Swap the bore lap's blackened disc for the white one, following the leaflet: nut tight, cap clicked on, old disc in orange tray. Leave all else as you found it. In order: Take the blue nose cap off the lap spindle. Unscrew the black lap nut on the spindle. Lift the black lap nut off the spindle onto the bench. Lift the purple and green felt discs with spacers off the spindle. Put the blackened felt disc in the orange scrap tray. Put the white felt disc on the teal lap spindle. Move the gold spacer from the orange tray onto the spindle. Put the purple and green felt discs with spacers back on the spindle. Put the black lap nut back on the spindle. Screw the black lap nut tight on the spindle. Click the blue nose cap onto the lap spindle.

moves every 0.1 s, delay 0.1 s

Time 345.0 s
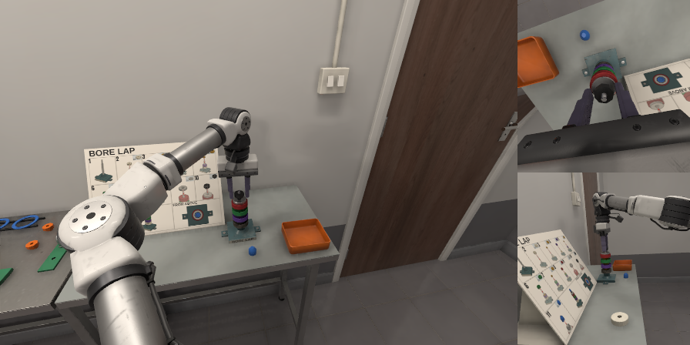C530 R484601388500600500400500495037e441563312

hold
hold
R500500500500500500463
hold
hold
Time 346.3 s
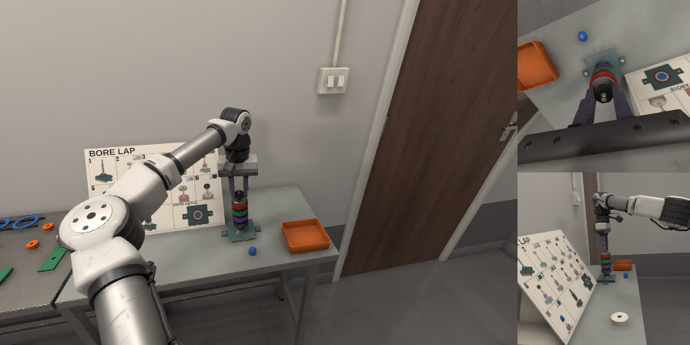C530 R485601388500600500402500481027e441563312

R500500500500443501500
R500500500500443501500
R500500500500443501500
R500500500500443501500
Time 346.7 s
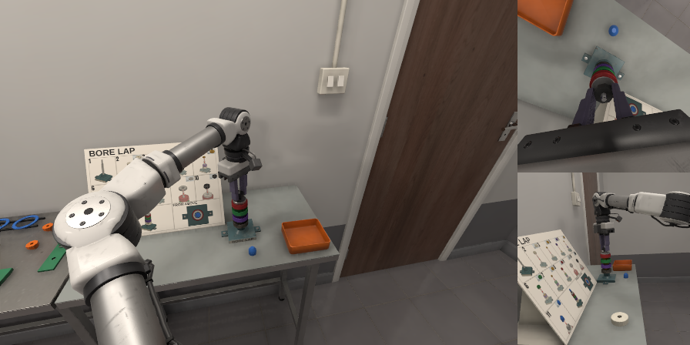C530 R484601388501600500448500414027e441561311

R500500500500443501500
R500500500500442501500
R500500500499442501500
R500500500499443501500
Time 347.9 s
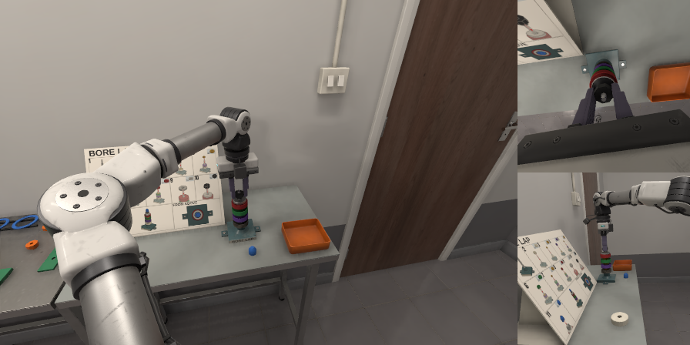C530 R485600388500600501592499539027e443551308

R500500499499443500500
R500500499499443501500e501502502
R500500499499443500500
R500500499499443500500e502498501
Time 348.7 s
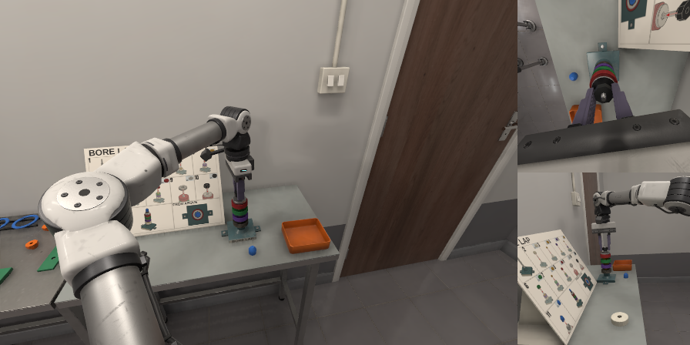C530 R485600388500600501458499591027e443551308

hold
hold
R500500500499500500514
R500500500499500500510
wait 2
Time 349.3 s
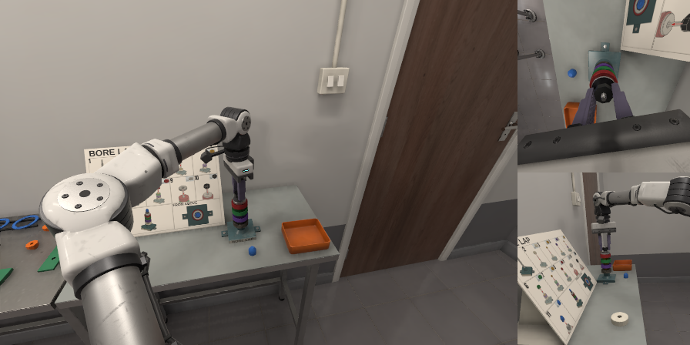C530 R484600388500600501453499588029e443551308

R501500499500503500500
R501500499500522500500
R500500500499542499500
R500500501499551499500
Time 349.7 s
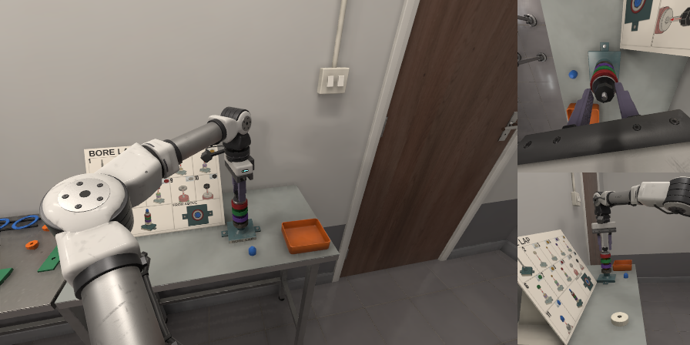C530 R485600388500600500465500594037e443552308

R500500500500553499500
R500500500501554500500
R500500500500554500500
R500500500500553500500
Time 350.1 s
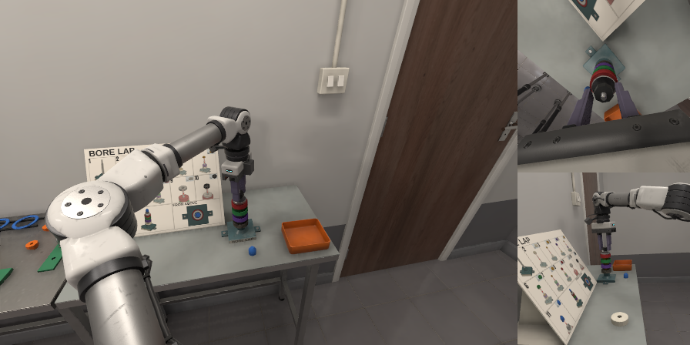C530 R485600388500600500540500592037e442556310

R500500500500553499500
R500500500500554499500
R500500500500554500500
R500500500500553500500
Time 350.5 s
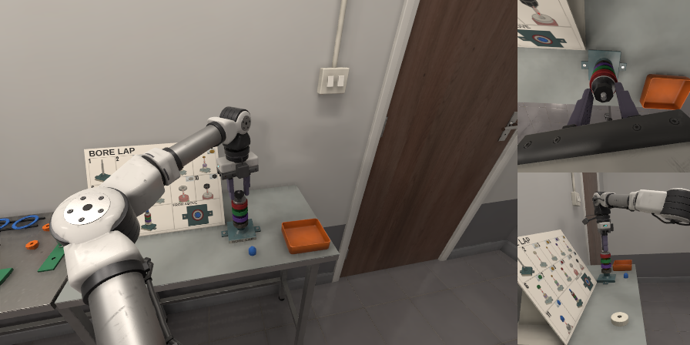C530 R484600388500600500593500537037e442559311

R500501500500553499500
R500500500499554499500
R500500500500554500500
R500500500500553500500e500501500
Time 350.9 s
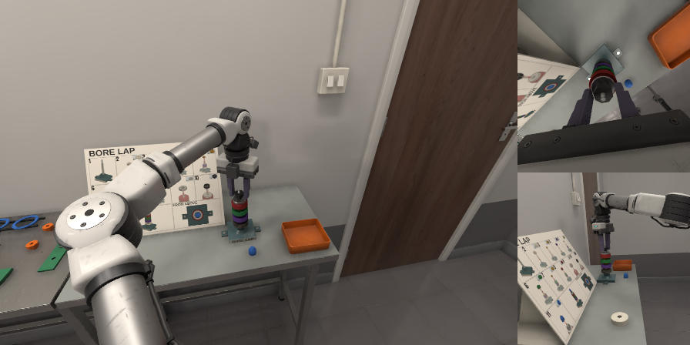C530 R485600388500600500592500460037e441562311

R500500500500553499500e500497499
R500500500500554499500
R500500500500554500500
R500500500500553500500
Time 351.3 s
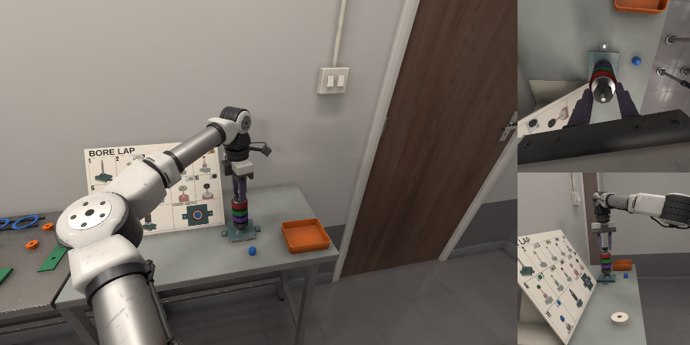C530 R485600388500600500537500407037e441562311

R500500500500553499500
R500500500499553499500e501493498
R499500500499554500500
R500499500500554500500
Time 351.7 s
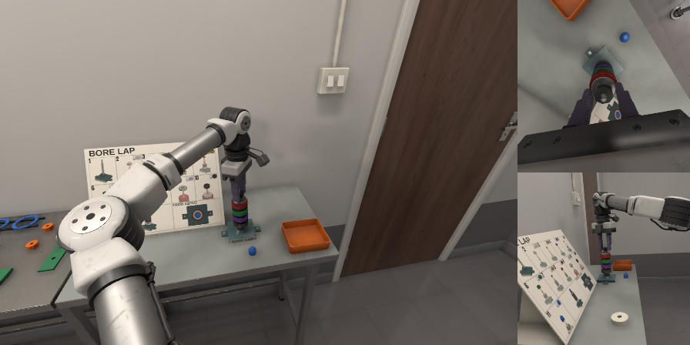C530 R485601388500600500461500408037e441562312

R500501500500554499500
R500501500500553499500
R500500500500553500500e501494499
R500500500500554500500
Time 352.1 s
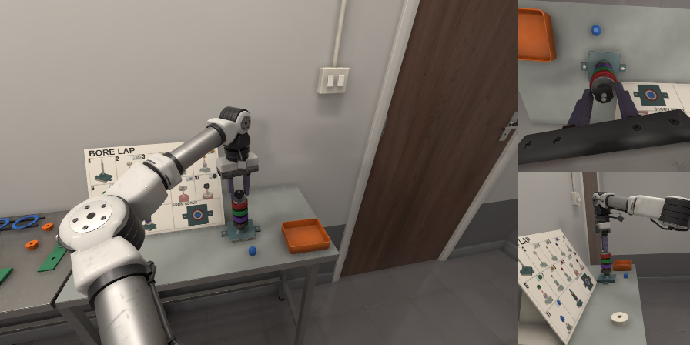C530 R484600388500600500407500463037e441563312

R500499500500550500500
R500500500500531499500
R500500500500512500500
hold
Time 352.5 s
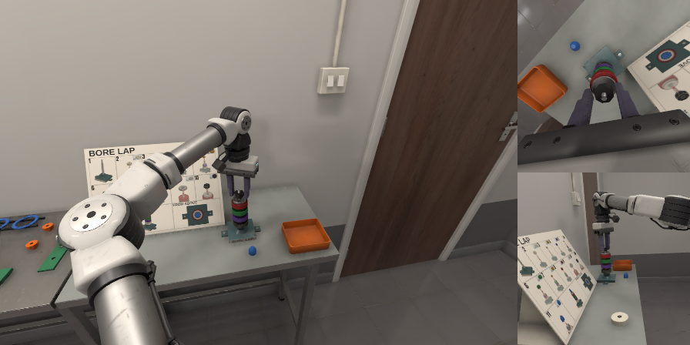C530 R485600388500600500404500528037e441563312

R500500500500500500463
hold
R500500500
hold
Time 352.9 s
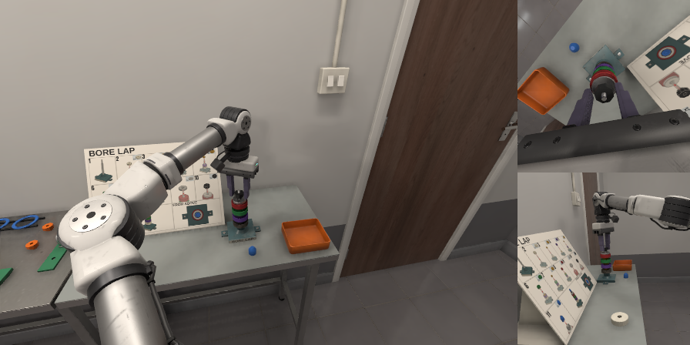C530 R484600388500600500404500530037e441563312

hold
hold
R501500500500496500500
R501500500500478500500
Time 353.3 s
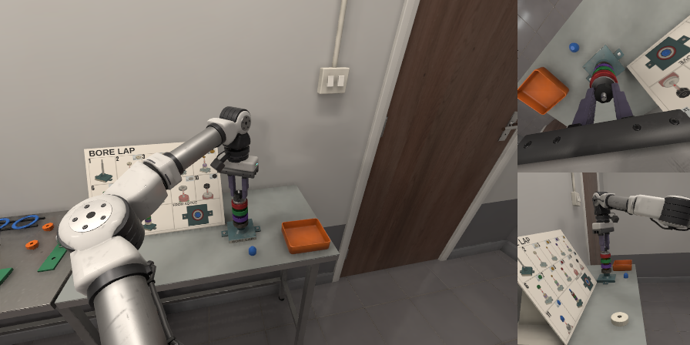C530 R484600388500600500404500529027e441563312

R500500500500458500500
R500500500500448501500
R500499500500446501500
R500499500500446501500
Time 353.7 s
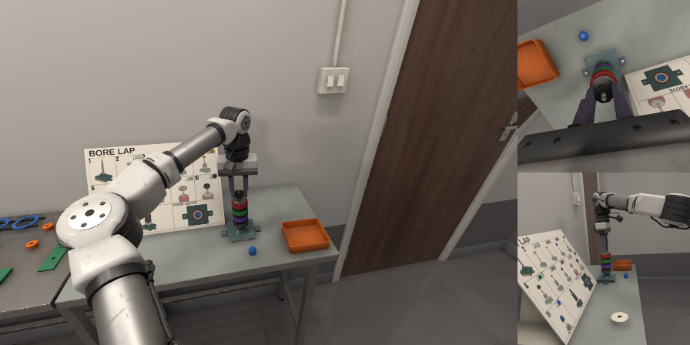C530 R484600388500600500402500479027e441561311

R500499500500446501500e502488497
R500499500500446501500
R500499500499446501500
R500499500499446501500
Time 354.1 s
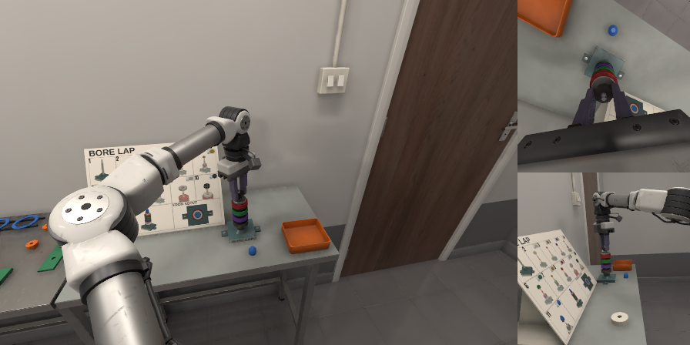C530 R485600388501600500446501416027e442557310

R500499500499446501500
R500499500499446501500
R500498499499446501500
R500498499499446501500
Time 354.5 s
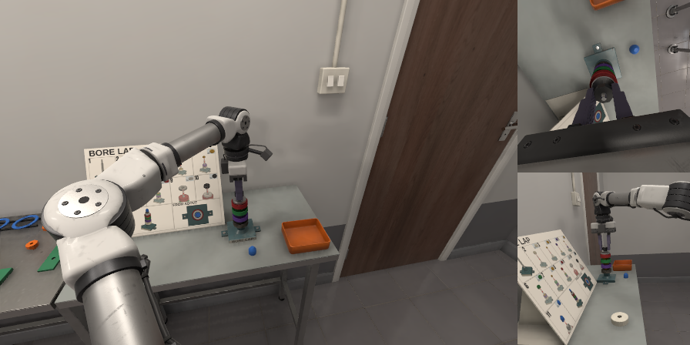C530 R485600388501600501522501402027e442554309

R500498499498446501500e504495501
R500498499498446501500e503500502
R500498499499446501500
R500498499499446501500e503495500
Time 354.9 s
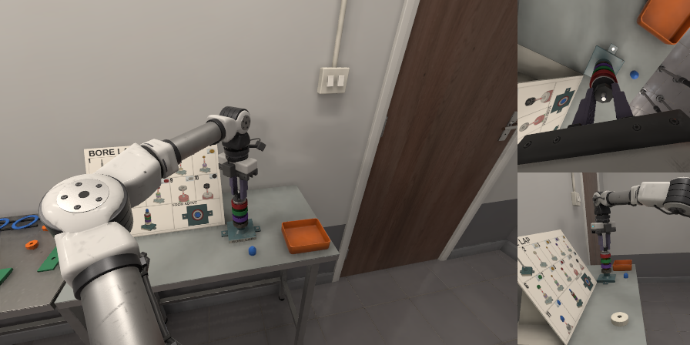C530 R485600388500600501585500447027e443551308

R500498499499446501500e501501502
R500497499499446501500
R500497499499446501500e503497500
R500497499499446501500e501502502
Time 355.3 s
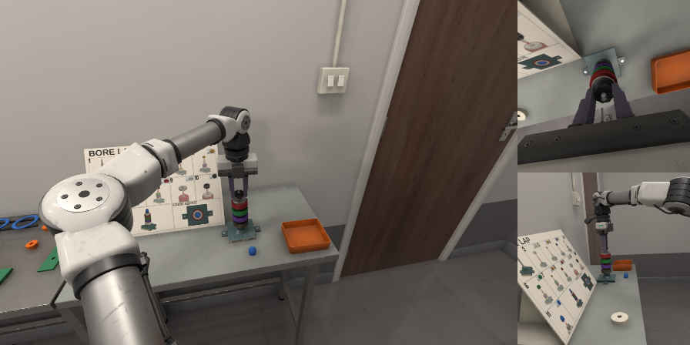C530 R485600388500600500597500523027e443551308

R500497499499450501500
R500497499499468501500
hold
R500501500500498500500
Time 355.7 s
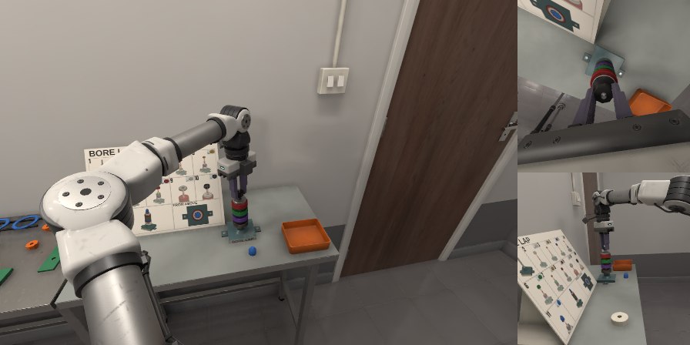C530 R484599388500600500562500578027e444550308

hold
hold
R500493500
R500485500
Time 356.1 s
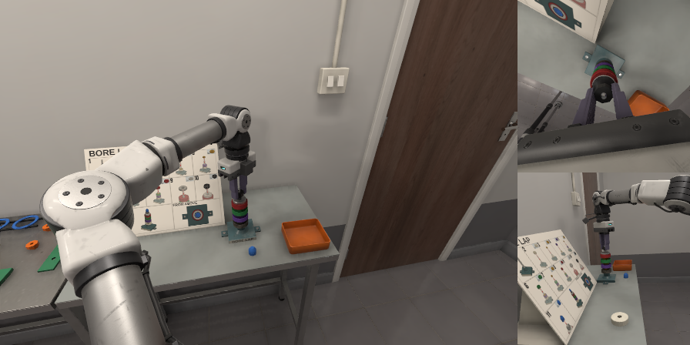C530 R484599388500600500561500579027e444550308

R501477501500501500500
R502475504500503500500
R505480510500509500500
R507487516500515500500
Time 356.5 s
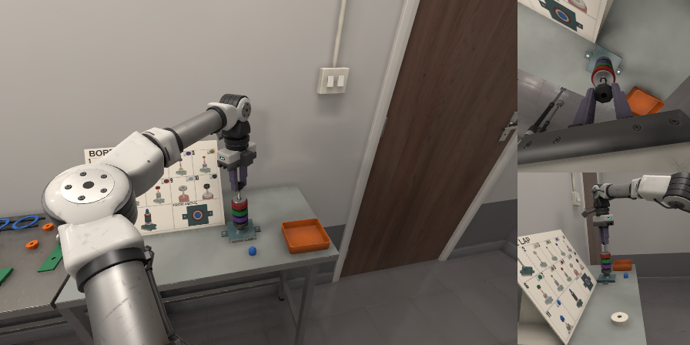C530 R485591388500600500563500578027e446547309

R509494520500518500500
R510497522500519500500
R510499522500519500500
R509501521501519500500
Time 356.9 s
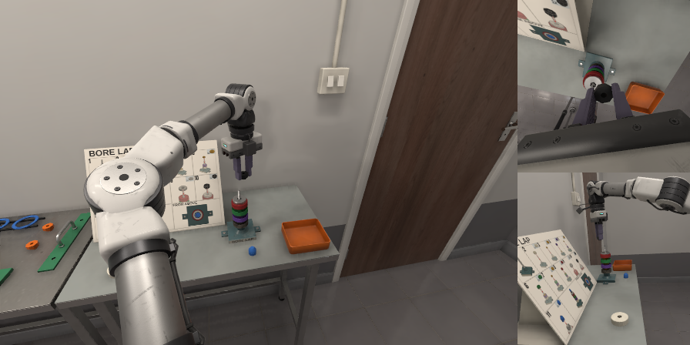C530 R488587396500600499580500560027e455549315

R509506520501519500500
R509510519500519500500
R508517518500518500500
R507526516501518500500
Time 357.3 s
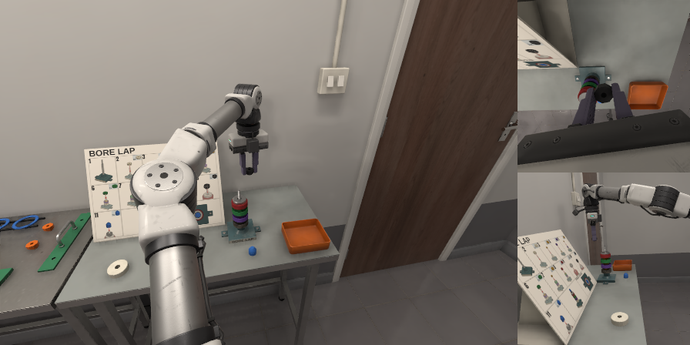C530 R492589405500600499593500536027e465552322

R506537513501518500500
R505546510500517500500
R503552506500514500500
R501554502500511500500
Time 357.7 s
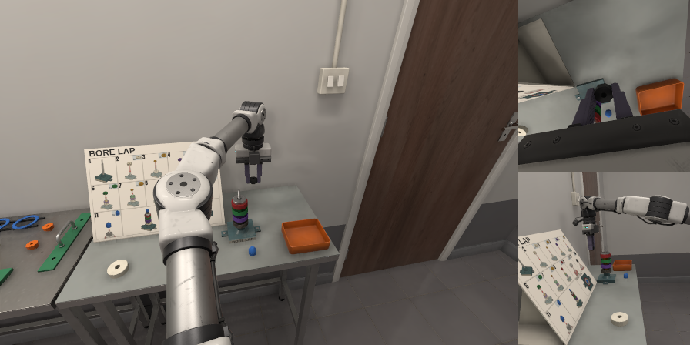C530 R495604411500600499599500510027e468561326

R500553500500509500500
R500551499500508499500
R500543499501507499500
R500533499501505500500
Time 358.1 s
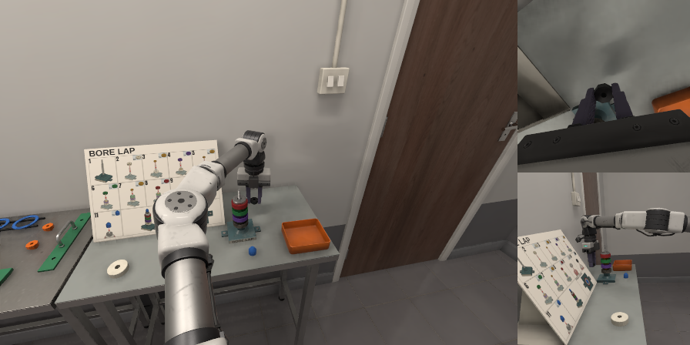C530 R495627411500600499600500496027e464571327

R500520500500503500500
R500512500500502500515
hold
R500501500
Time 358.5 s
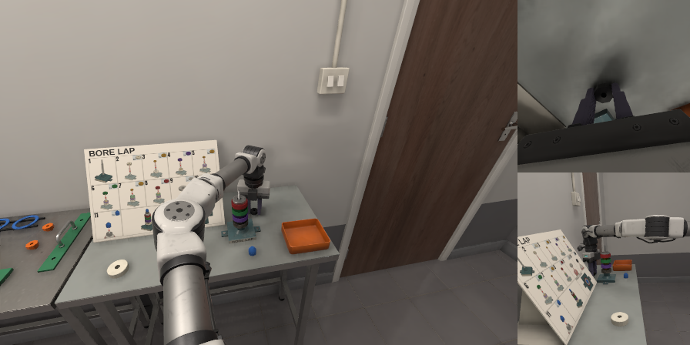C530 R495637411500600500600500490027e463576327

R500501500
hold
hold
hold
hold
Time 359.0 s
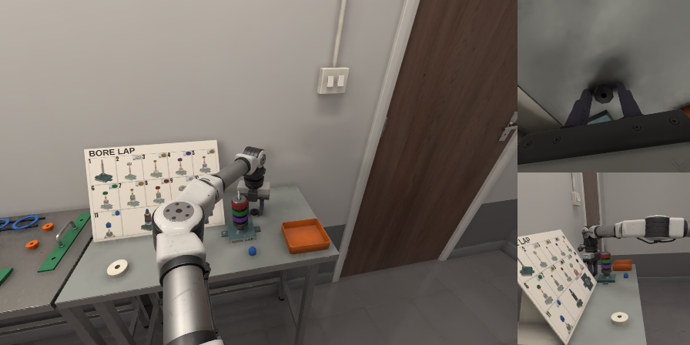C530 R495637411500600500599500490042e462576327

R500493501501499500500
R500485501502499500500
R500471501504498501500
R499460502506497502500
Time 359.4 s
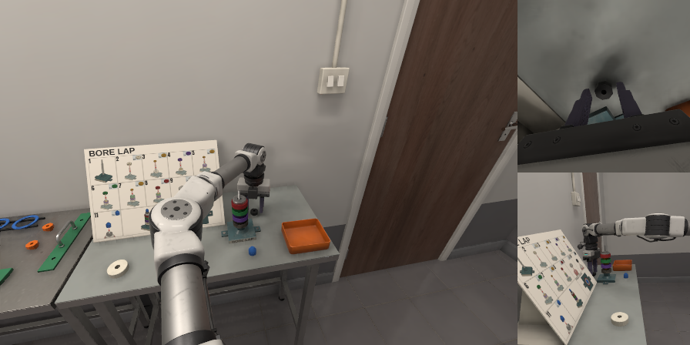C530 R495633411500600502600500491042e462575327

R499452502508497502500
R499449502509497501500
R498449499510497501500
R498450495511496502500
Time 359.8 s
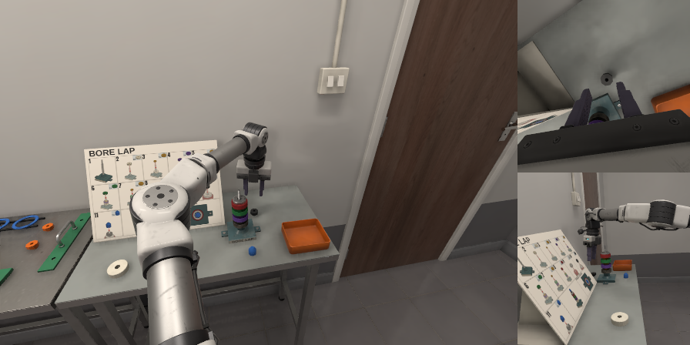C530 R495613412497599514600504496042e459564323

R496458487514495502500
R494468480516495502530e466482471
R492479473516494501500e459497469
R492486469517494501500e459503468
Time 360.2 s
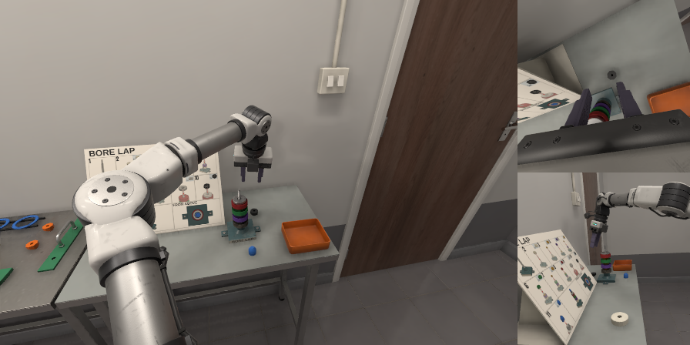C530 R493596405492594534600507504042e449553314

R492492466517495501500e460510468
R492496465517495500500e464511468
R491500466517495500500e468507467
R492503466517495500500e473504467
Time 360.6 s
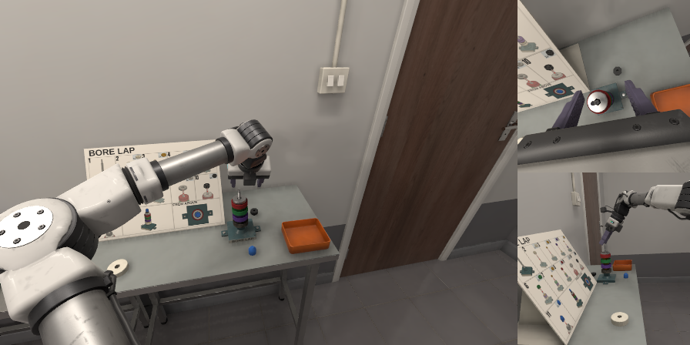C530 R489593391488582557599505514072e432556300

R494507470516496500500
R494511477514496499500
R496513487510497499500
R499513495506499500500
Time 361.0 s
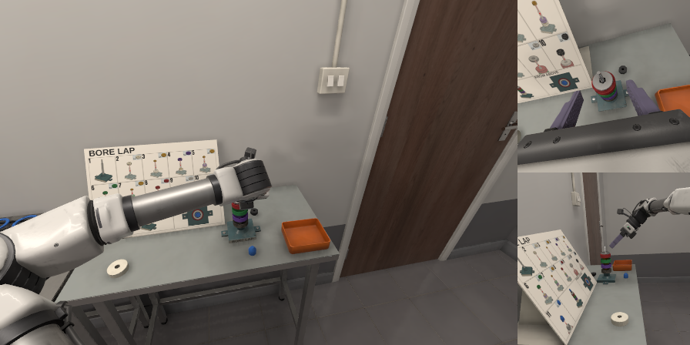C530 R486596380484567573598501521072e422558287

hold
R500503500500500500500
hold
hold
R499506503
